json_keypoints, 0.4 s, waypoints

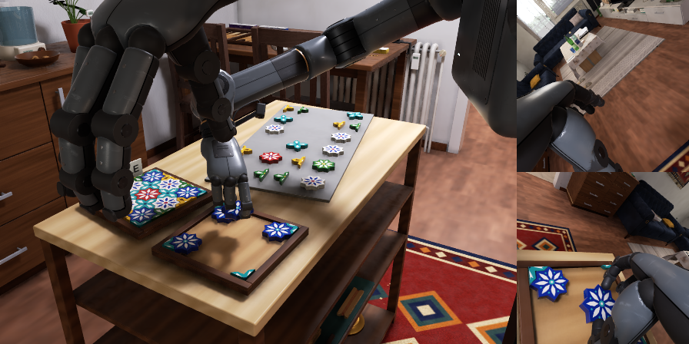R 487 -8 847, -1 0 -100, -36 93 1, 26, tips 17 17 108, 27 75 109, 6 45 64, -13 42 57. L 429 443 1162, 0 1 -100, -49 -87 0, 96, tips 17 13 122, 29 -106 123, 6 -107 125, -18 -107 121. Base. Camera 315 716 1285, 16 -89 -44, -99 -17 -1
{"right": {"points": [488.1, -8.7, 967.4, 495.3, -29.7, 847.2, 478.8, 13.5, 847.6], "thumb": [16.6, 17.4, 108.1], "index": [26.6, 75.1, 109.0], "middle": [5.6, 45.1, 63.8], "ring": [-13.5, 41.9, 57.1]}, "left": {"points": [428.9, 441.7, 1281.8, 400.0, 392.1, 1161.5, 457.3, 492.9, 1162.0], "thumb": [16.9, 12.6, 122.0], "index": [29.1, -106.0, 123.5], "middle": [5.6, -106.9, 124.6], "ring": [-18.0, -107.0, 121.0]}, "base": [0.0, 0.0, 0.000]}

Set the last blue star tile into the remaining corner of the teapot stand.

{"right": {"points": [467.9, 71.6, 944.5, 475.3, 58.4, 824.4, 458.8, 84.7, 824.5], "thumb": [17.9, 24.2, 105.9], "index": [26.6, 68.1, 106.9], "middle": [5.6, 45.2, 63.8], "ring": [-13.2, 41.1, 57.5]}, "left": {"points": [428.8, 441.9, 1282.0, 399.9, 392.2, 1161.8, 457.2, 493.0, 1162.2]}}
